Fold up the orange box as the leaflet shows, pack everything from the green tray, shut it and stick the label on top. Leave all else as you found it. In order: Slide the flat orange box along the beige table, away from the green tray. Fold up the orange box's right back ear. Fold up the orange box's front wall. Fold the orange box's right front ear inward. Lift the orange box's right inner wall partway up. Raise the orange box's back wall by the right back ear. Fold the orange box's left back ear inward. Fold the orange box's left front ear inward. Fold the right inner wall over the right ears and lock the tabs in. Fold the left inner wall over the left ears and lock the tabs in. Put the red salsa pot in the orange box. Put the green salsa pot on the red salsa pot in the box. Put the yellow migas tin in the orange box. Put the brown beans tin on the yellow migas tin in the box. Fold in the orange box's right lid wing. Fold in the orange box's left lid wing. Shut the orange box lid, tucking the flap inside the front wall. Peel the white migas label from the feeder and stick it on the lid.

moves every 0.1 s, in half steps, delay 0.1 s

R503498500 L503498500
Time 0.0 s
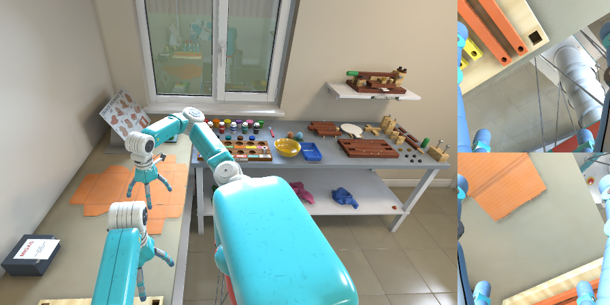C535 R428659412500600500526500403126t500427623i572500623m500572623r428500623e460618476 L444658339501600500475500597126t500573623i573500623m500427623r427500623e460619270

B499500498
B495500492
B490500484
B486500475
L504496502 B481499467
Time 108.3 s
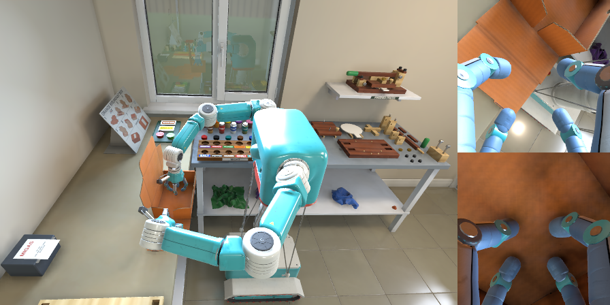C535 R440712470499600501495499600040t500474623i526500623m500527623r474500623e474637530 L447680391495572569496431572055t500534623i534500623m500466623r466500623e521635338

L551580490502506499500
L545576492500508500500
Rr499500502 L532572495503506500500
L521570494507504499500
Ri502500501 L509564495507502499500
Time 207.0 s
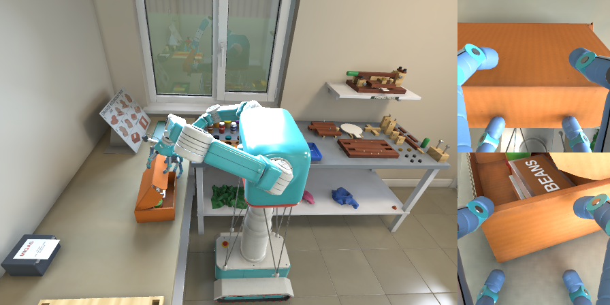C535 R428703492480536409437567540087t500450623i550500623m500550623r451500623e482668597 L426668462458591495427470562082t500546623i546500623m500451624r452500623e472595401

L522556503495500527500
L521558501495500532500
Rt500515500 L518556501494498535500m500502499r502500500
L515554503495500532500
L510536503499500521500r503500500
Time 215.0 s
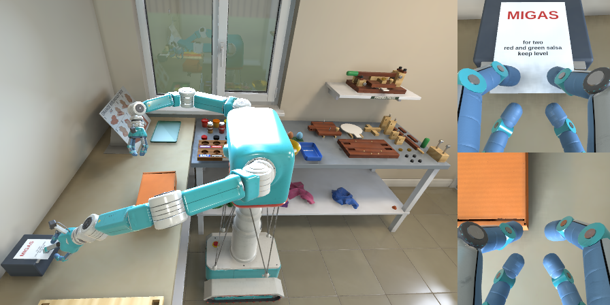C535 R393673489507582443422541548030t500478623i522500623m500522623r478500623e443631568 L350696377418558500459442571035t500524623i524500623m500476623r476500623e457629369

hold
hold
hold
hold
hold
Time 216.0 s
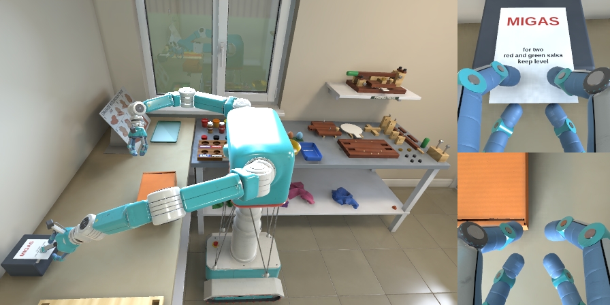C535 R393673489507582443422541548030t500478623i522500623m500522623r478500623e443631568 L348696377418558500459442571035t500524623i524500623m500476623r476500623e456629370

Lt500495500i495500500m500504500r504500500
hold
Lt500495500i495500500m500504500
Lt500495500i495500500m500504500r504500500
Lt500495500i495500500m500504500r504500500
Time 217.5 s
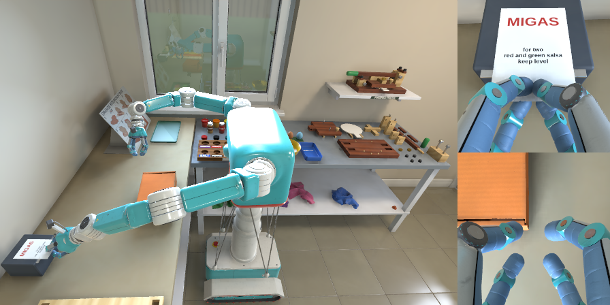C535 R393673489507582443422541548030t500478623i522500623m500522623r478500623e443631568 L349695377418557500459442571006t500508624i510500625m500488624r488500624e456629370

Lt500490494i485500491m500514492r513500492
Lr512500493
Lt500491495m500512493
Lr510500494
hold
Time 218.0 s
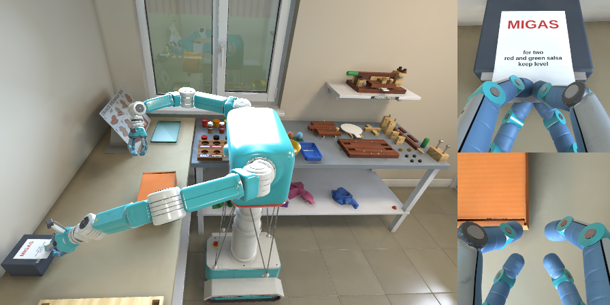C535 R393673489507582443422541548030t500478623i522500623m500522623r478500623e443631568 L348695377418557500460442571003t500506622i509500623m500490622r490500622e456629370

hold
L507488499
L510474500
L514460502
L516448500t500493496i490500494m500507496r507500496
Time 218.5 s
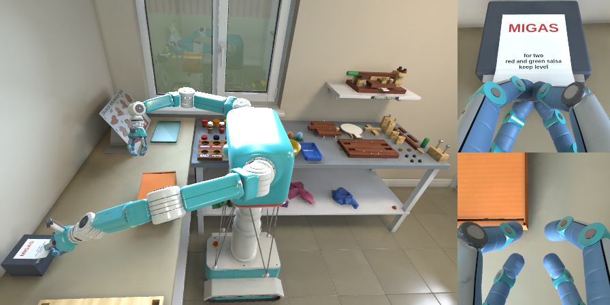C535 R393673489508582443423541548030t500478623i522500623m500522623r478500623e443631568 L349692377418557500459442571000t500506622i507500622m500492621r492500621e457625369

L511444501t500495497i492500496m500505498r504500498
L510440500
L511430501e516448498
L513430500e517450499
L509456498e509466505
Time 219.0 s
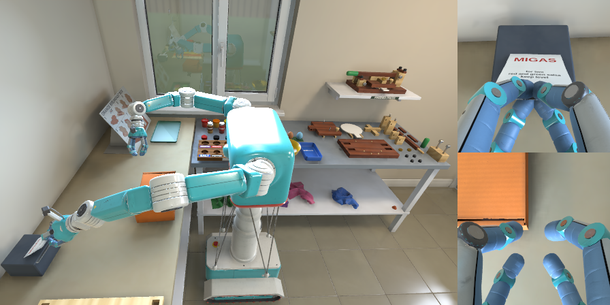C535 R393673489507582443422541548030t500478623i522500623m500522623r478500623e443631568 L352676377418557500459442571001t500506622i507500623m500492622r492500621e461611368

L503484500e502486506
Le500498503
Lr505501498
Lr505501498 B499500500
Lr505501498 B491500501
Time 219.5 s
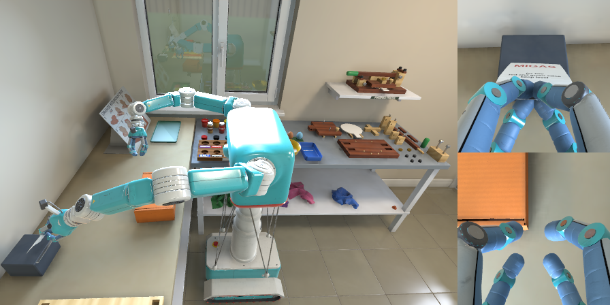C535 R393673489507582443422541548030t500478623i522500623m500522623r478500623e443631568 L352672377418558500459442571001t500506622i507500623m500492622r491500621e461609369

Lr505501497 B477500501
Lr505501497 B467500501
Lr505501497 B467500501
Lr504501498 B477500501
L493506501500500500500r504501498
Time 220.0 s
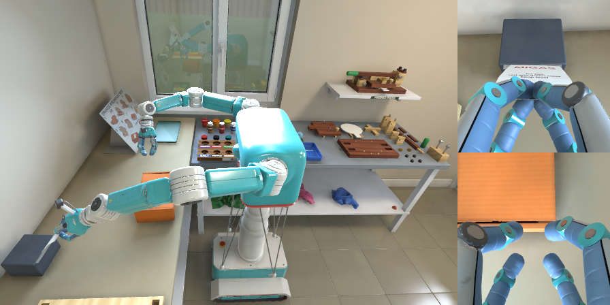C535 R408672490507582443422540548030t500478623i522500623m500522623r478500623e457631569 L367671378418557500460442571001t500506622i507500623m500492622r492500621e475609370

Lr504501498
L500498500r505501498
Lr505501498
Lr505501498
Lr505501497
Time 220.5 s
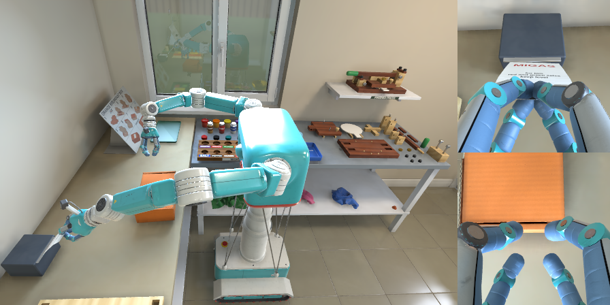C535 R408673490507582443422541548030t500478623i522500623m500522623r478500623e458631569 L367672378418557500460442571001t500506622i507500623m500492622r492500622e476609369

Lr505501497
Lr505501497
Lm499506497r504501498
Lm499506497r504501498
L512500516m499506497r504501498
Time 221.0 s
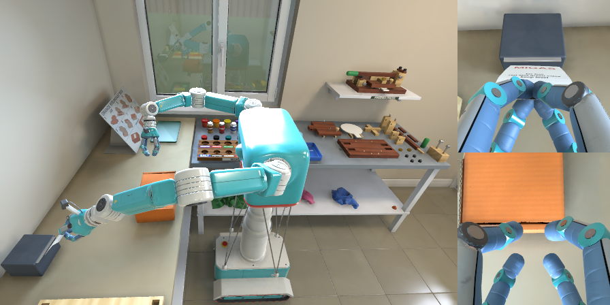C535 R408673489508582443422541548030t500478623i522500623m500522623r478500623e458631569 L367672378418557500459442571001t500506622i507500623m500492622r492500621e476609369

L533498545500498500500m499506497r504501498e517512466
L551494567500496500500m499506497r504501498
L558492579500496500500m499506497r504501498
L558492587500496500500m499506497r504501498
L558494587m499506497r504501498
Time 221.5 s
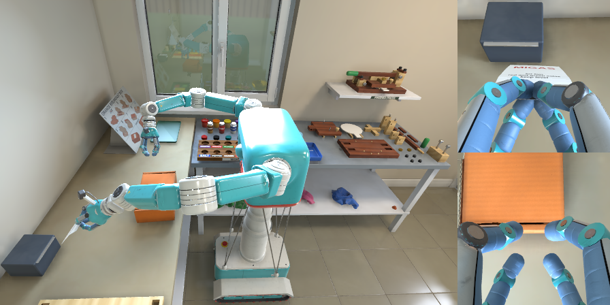C535 R408673489508582443422541548030t500478623i522500623m500522623r478500623e458631569 L376672391418557498458442570001t500506622i507500623m500492622r492500621e480610363

L559496584500496500500m499506497r504501498
L560498582m499506497r504501498
L560496585500496500500m499506497r504501498
L559496584m499506497r504501498
L560496585500496500500m499506497r504502498
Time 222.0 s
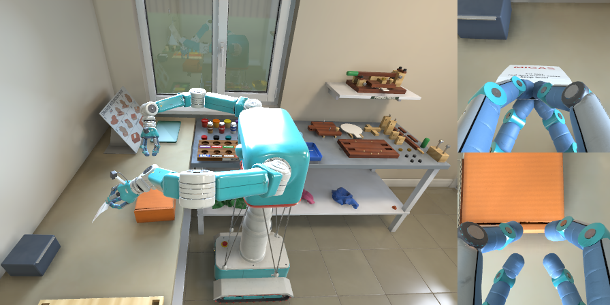C535 R408673489508582443422541548030t500478623i522500623m500522623r478500623e458631569 L394672416418557495455442568001t500506622i507500623m500492622r492500621e477606369

L560498585m499506497r504502498
L560496585502496499500m499506497r504502498
L560498585502496499500m499506497r504502498
L560496585500496500500m499506497r504502498
L560496585500496500500m499506497r504502498
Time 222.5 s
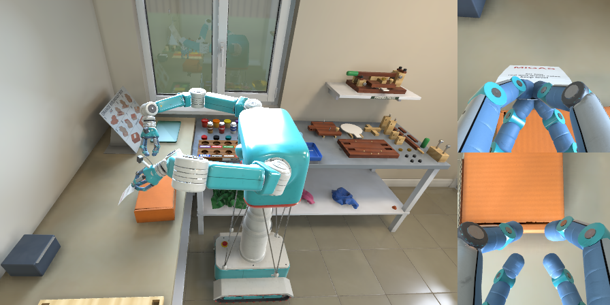C535 R408673489508582443422541548030t500478623i522500623m500522623r478500623e458631569 L409672437419557492453442566001t500506622i507500623m500492622r492500621e472605380

L559496584m499506497r504502498
L559496584500496500500m499506497r504502498
L553496573m499506497r504502498
L531498542m499506497r504502498
Lm499506497r504502498
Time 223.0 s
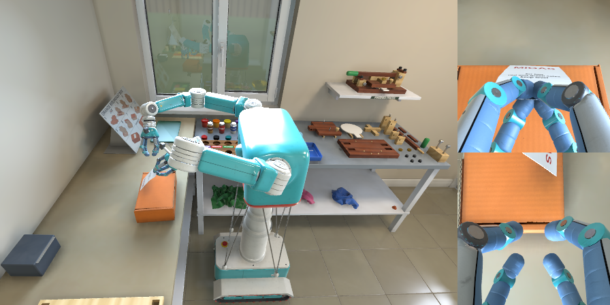C535 R408673490508582443422541548030t500478623i522500623m500522623r478500623e458631569 L425671460419557490451442565001t500506622i507500623m500492622r492500621e467605403

Lm499506497r504502498
Lm499506497r504502498
R503498498 L500500500m499506497r504502498
R504502489 L500512497500498500500m498506497r504502498
R506506475 L502526496m498506497r504502498
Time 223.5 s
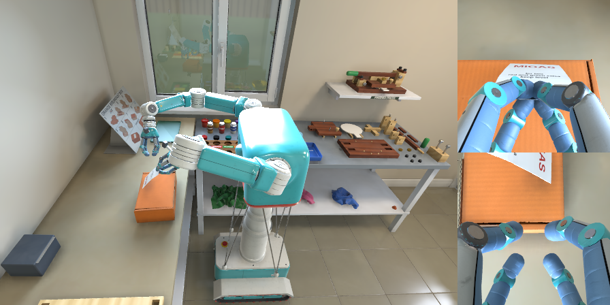C535 R408673489508582443422541548030t500478623i522500623m500522623r478500623e458631569 L425672460419557490451442565001t500506622i507500623m500492622r492500621e467605403

R507514461 L507530499500498500500m498506497r504502498
R509520444 L514528502m498506497r504502498
R511528430500498500500 L518528501m498506497r504502498
R514532420 L521528501m498506497r504502498
R514534420 L520526502m498506497r504502498
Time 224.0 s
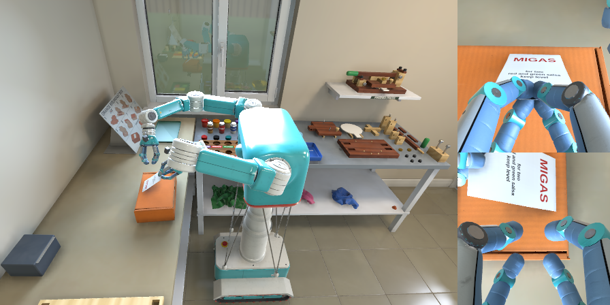C535 R410679474508582443422541547030t500478623i522500623m500522623r478500623e455635556 L428681460419558488450442564001t500506622i507500623m500492622r492500621e464611406

R512532424 L517524502m498506497r504502498
R510528436 L514522502m498506497r504502498
R509526450 L511518501m498506497r504502498
R508522468 L508514501m498506497r504502498
R505518481 L507514502m498506497r505502498
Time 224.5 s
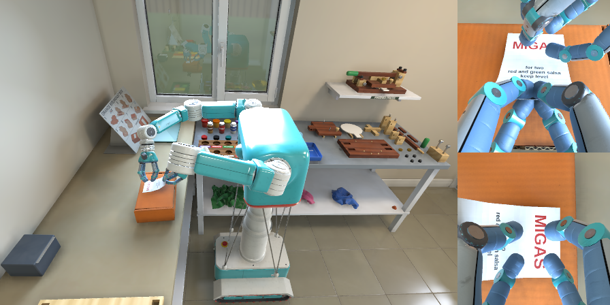C535 R413688457508582443422541547030t500478623i522500623m500522623r478500623e454639543 L431687460419557488450442564001t500506622i507500623m500492622r492500621e463615408

R503516490 L506514501m498506496r505502497
R502512499 L506510501m498506496r505502497
Lm498506496r505502497e501500507
Lm498506497r504502498
R503498500 Lm498506497r504502498
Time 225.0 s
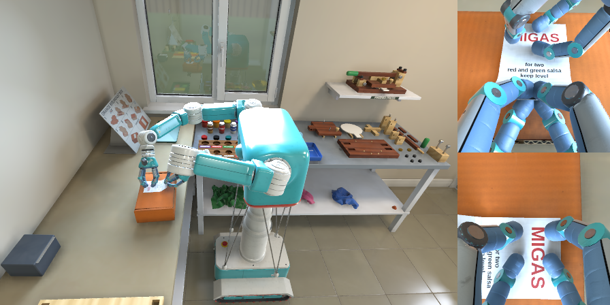C535 R413691455508582443422541547029t500478623i522500623m500521623r479500623e455641542 L432691461419557488450442564001t500506622i507500623m500492621r492500621e463617409

Rm500502500 Lm498506497r504502498
R503500500 Lm498506497r504502498
R503508500 Lm498506497r504502498
R501514502m500502501 Lm498506497r504502498
R500516500 Lm498506497r505502498
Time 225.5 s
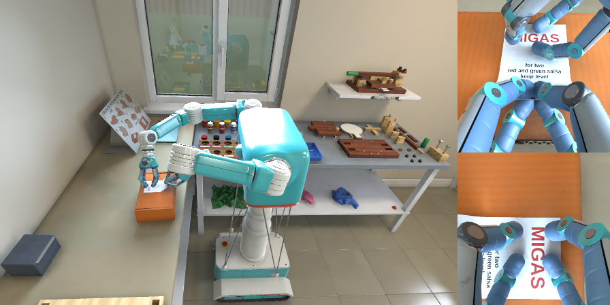C535 R413692455508582443422541547028t500478623i522500623m500520622r479500623e455641542 L432690461419557488450442564001t500506622i507500623m500492621r492500621e463617409

R502512499m500504502r497500501 Lm498506497r505502498
Rm500506503 Lm498506497r505502498
R504510499m500507503r495500502 Lm498506497r505502497
Rm500508504r494500502 L500498500m498506497r505502497
Rm500509504r494500503 Lt500494497m498506497r504503497
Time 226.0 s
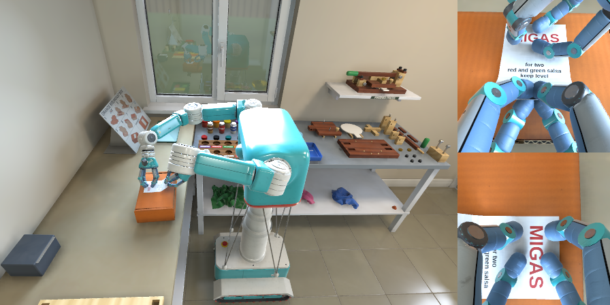C535 R413692456507582443422540547026t500478623i522500623m500518621r481500622e455642542 L433690461419557488450442564001t500506622i507500623m500492621r492500621e463617409

Rr493500503 Lm498506497r504503498
Rm500510504 Lm498506497r504503498
Rm500511505r492500503 Lt500496498i494500497m499504498r503502499
Rm500512505r491500503 Lt500499500i499500500m500501500r501500500
Rm500513505 Lt500501500i501500500m500499500r499500500
Rr490500503 Lt500503500i502500500m500497500r498500500
Rm500514504 Lt500504500i503500500m500496500r496500500
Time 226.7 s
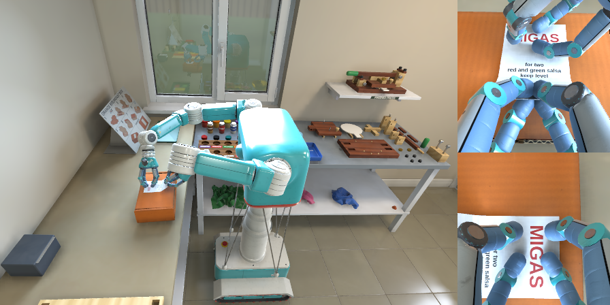C535 R413692456507582443422540547027t500478623i522500623m500518622r481500622e455641542 L433690461419557488450442564003t500507623i509500623m500492622r491500622e463617409

R503510498m500515504r490500503 Lt500507499i506500499m500493500r494500500
Rr489500503 Lt500509500i508500500m500488501r489500501
Rm500516504 Li508500500m500486502r492500501
Rr489500503 L502496496500498500500m500486503r496500502
Rm500517504 Lm500486503r500500501
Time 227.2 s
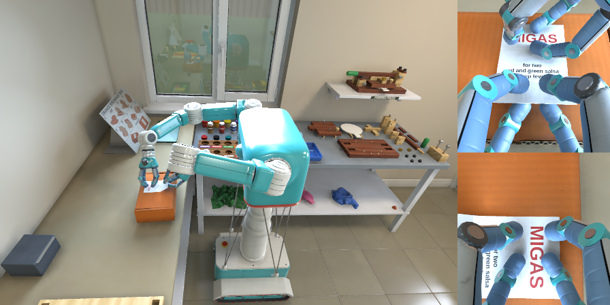C535 R413692455508582443422540547028t500478623i522500623m500519622r479500623e455641542 L432690461419557489450442564019t500517623i517500623m500485621r481500622e463617410

Rr489500503 Lm500487503
Lm500488503
Rm500517504 L501498494m500489503
Rr489500504
Rm500518505 L501496494m500490503
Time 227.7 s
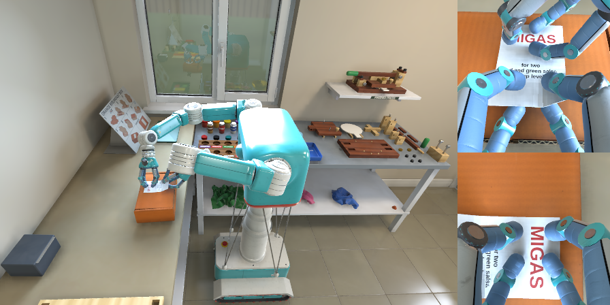C535 R413692455508582443422541547028t500478623i522500623m500520623r479500623e455641542 L433690461419557488450442564026t500518623i519500623m500479622r481500623e463617410

R501512502
L502496496m500501501
R501510502m500518504r489500503 L512498499m500508499
L521498501m500510498
Rm500519504 L531496504r505500497
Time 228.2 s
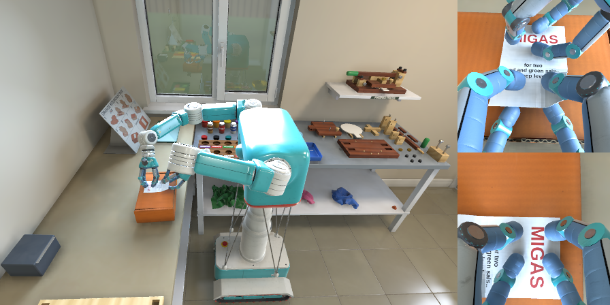C535 R413691455508582443422541547029t500478623i522500623m500521623r478500623e455641542 L433690461419557488449442564031t500518623i519500623m500474625r478500625e463616410

L537494504m500505499
L539488497500502497500r506500496
R497512502 L540480486501502494500
Rm500513503r493500502 L542470469502502493500r506500496
R498510501r494500502 L541462452503502490500r507500496
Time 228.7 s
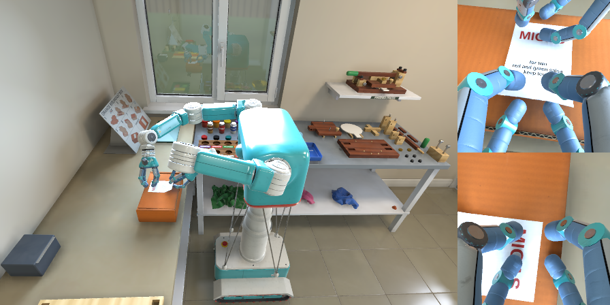C535 R413691455508582443422541547032t500478623i522500623m500524624r476500624e455641542 L442688458420559487448443564023t500518623i519500623m500481623r478500625e463614408

L532456434503502488500r503500499
Rm500512503r495500502 L518462422503502485500r499500501
L503466413502502483500r497500502
Rm500511503r496500502 L491470408502502483500
L481476405502500483500
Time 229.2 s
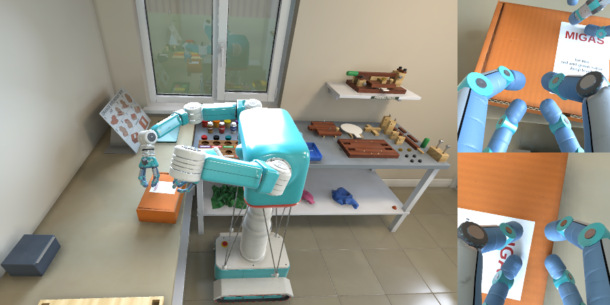C535 R413691455508582443422541547032t500478623i522500623m500524624r476500624e455641542 L447679441427568490443448563023t500518623i519500623m500482623r483500622e470604386

Rm500510503r497500502 L476478405502500483500
Rr497500501 L476478405500502484500
Rr498500501 L479480415502502486500
Rm500509502 L487488452
Rr499500501
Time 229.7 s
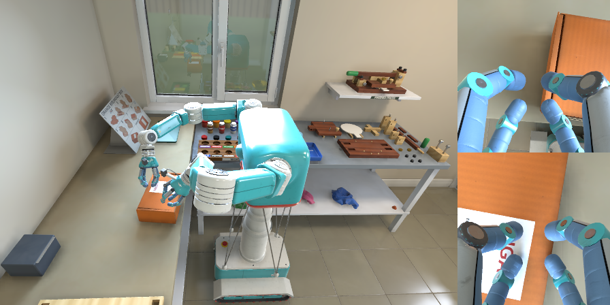C535 R413691455508582443422541547032t500478623i522500623m500524624r476500624e455641542 L442673416438578493436456563023t500518623i519500623m500482623r481500623e492600356

L498498501
Rm500508502
Rr499500500
hold
R500510503 L498500501
R501510502m500508503
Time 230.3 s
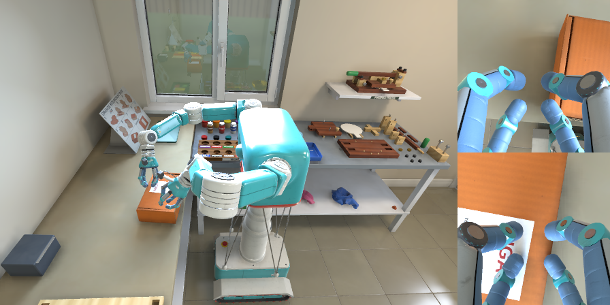C535 R413691455508582443422541547031t500478623i522500623m500522623r478500623e455641542 L441673414439579493436456563023t500518623i519500623m500482623r481500623e493600355

hold
hold
R506490501502502499500
R515484503502504499500
R534482501500510500500r501500500
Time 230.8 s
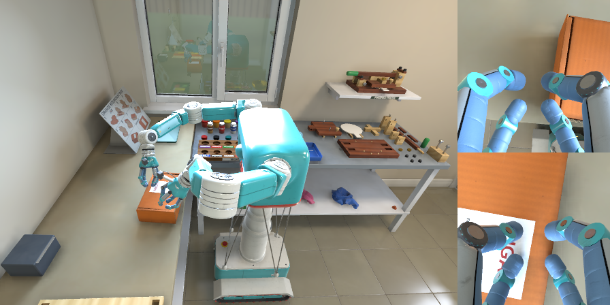C535 R414690456507582443423540549036t500478623i522500623m500528626r477500624e454640544 L441673414439579493436456563023t500518623i519500623m500482623r481500623e493600355

R556484499500514500500m500497499
R572488497500518500500m500493498
R576494496500520500500
R567502498500516500500m500495498
R552510497502510499500
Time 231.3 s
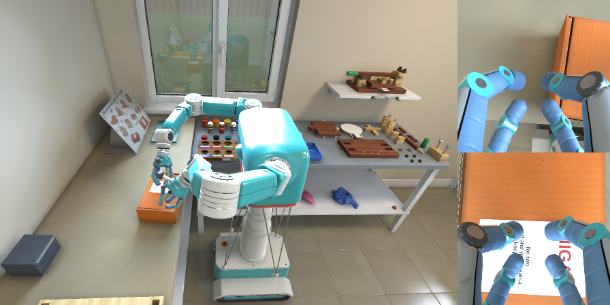C535 R430688455499582443430540559032t500478623i522500623m500524624r478500624e454634553 L441673414439579493436456563023t500518623i519500623m500482623r481500623e493600355

R536516497
R524516499500502500500
R513510500
hold
hold
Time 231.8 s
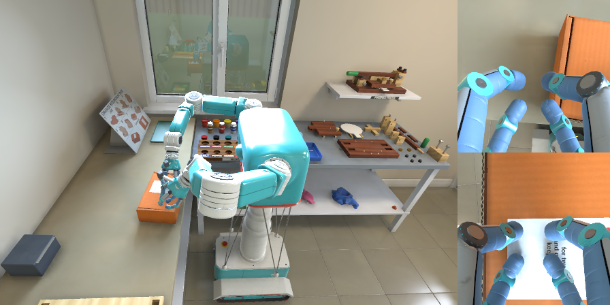C535 R437692455497582443433540562030t500478623i522500623m500521623r478500623e455632554 L441673414439579493436456563023t500518623i519500623m500482623r481500623e493600355

hold
R502504499
R502508499
R503510500m500501501r499500500
Rm500502501
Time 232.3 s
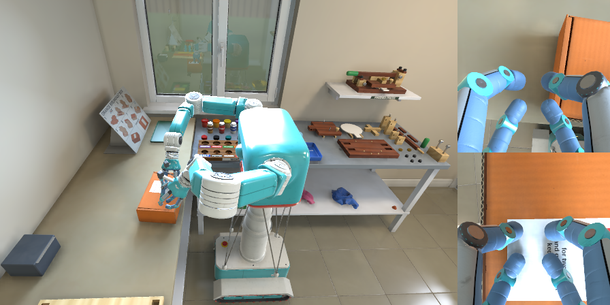C535 R437692455497582443432540562028t500478623i522500623m500519622r480500623e455632554 L441673414439579493436456563023t500518623i519500623m500482623r481500623e493600355

Rm500503502
R500508500m500504502r497500501
R493508501m500505502
R486508501m500506503r496500502
R478508502m500507503 L500498500
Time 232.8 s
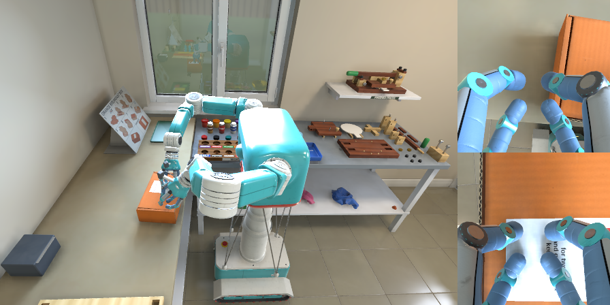C535 R436693455497582443432540562026t500478623i522500623m500518622r481500622e455632554 L441673414439579493436456563023t500518623i519500623m500482623r481500623e493600355

R477508503m500508503r495500502
R478508505m500510503r494500502
R478510505
R477510503m500511504r493500503
R478508505m500512504
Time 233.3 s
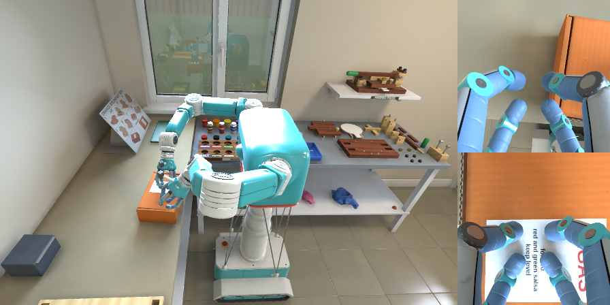C535 R431692455497582443432541561026t500478623i522500623m500517622r480500622e455634553 L441673414439579493436456563023t500518623i519500623m500482623r481500623e493600355

R485510504m500513504r493500503
R492510503m500513504r493500503
Rm500514504r493500503
hold
R500494503500500500500t500496500i504500501m500518503r489500503
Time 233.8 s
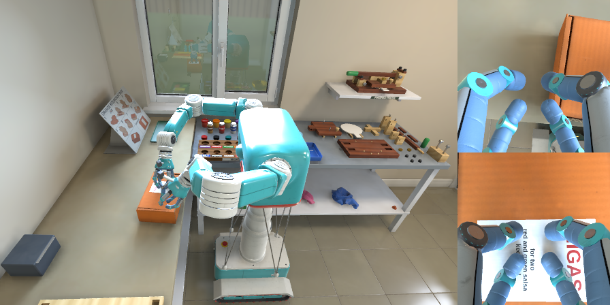C535 R429692455497582443432541561027t500478623i522500623m500519623r479500623e454635553 L441673414439579493436456563023t500518623i519500623m500482623r481500623e493600355

R499474511t500488500i512500500m500529501r478500502
R501454524t500486500i515500500m500532499r475500500
R508444542m500518498r489500498
R513450556m500498499r500500498
R516462572m500490500r505500499
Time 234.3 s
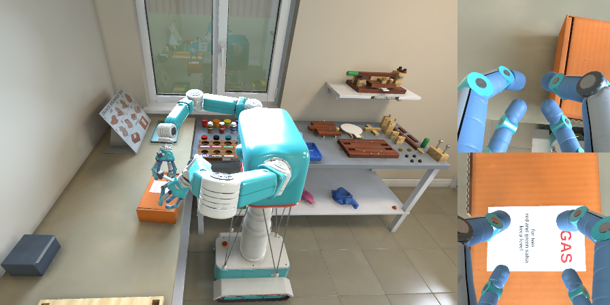C535 R430682464497582443433541562070t500464623i536500623m500548623r459500624e456629562 L441673414439579493436456563023t500518623i519500623m500482623r481500623e493600355

R516470582i501500500m500489500r504500500
R517474586
R518476588
R519476589r501500500e541480577
R518478588e544480572
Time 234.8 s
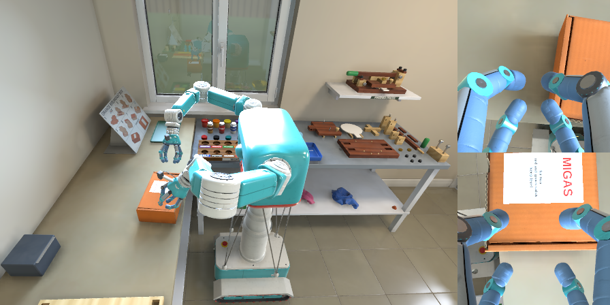C535 R434676485497582443433541562060t500464623i537500623m500537623r463500623e462626580 L441673414439579493436456563023t500518623i519500623m500482623r481500623e493600355

R518476588e549490571
R518478580501498502500
R511486550
R505494516
hold
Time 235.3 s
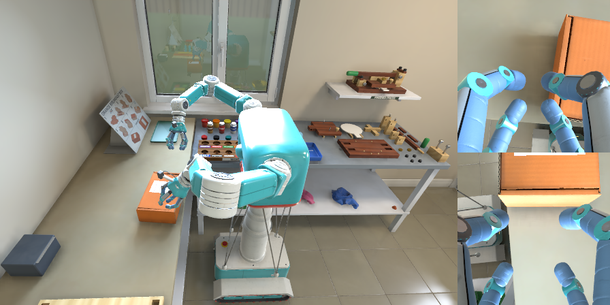C535 R437671503497582443432540561060t500464623i537500623m500537623r463500623e474622597 L441673414439579493436456563023t500518623i519500623m500482623r481500623e493601355

hold
hold
hold
hold
hold
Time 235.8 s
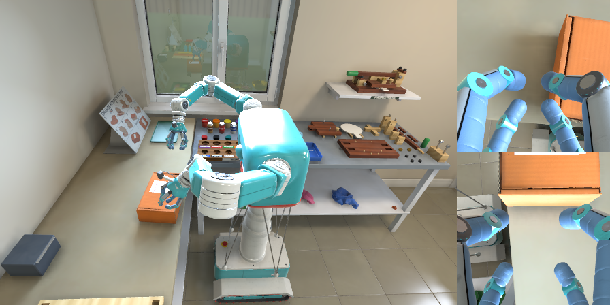C535 R437671503497582443432540561060t500464623i537500623m500537623r463500623e474622597 L441673414439579493436456563023t500518623i519500623m500482623r481500623e493601355

hold
hold
hold
hold
hold
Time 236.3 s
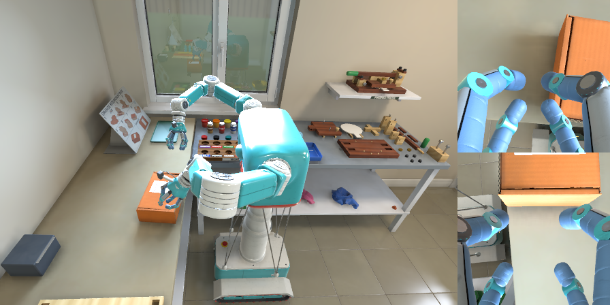C535 R437671503497582443432540561060t500464623i537500623m500537623r463500623e474622597 L441673414439579493436456563023t500518623i519500623m500482623r481500623e493601355

done
